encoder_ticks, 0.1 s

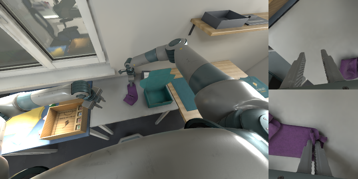R joints 81 19 -119 74 -88 58 -25, 653 -128 24, -4 0 -100, 99 -14 -4, 6. L joints 65 42 -89 131 58 -85 143, 455 138 139, 14 -10 -99, 79 -58 17, 40. Torso joints 794. Base. Head -15 56. Camera 126 -17 747, 53 -15 -83, -26 -97 0
2970,2260,693,2889,1047,2708,1760,6,2786,2522,1039,3543,2702,1082,3678,40,794,0,0,2048,1876,2686

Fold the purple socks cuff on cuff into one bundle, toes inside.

3037,2297,656,3075,912,2684,2020,4,2786,2522,1039,3545,2701,1081,3680,40,794,0,0,2048,1876,2686
